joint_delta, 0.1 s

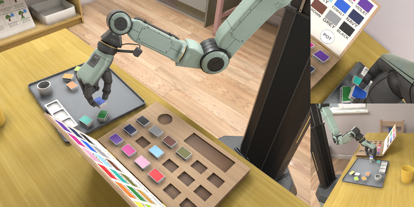R joints 24 26 95 22 -90 -33, 673 -164 942, 1 -1 -100, 96 26 0, 13, tips 20 33 149, 21 77 150, 8 53 79, -13 50 71. Torso joints 663. Base. Camera 865 564 1607, -36 -64 -68, -87 49 0

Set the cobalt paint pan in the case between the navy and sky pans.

R457463565474485553487t501506499i500495499m500500499r500500499 B500500500
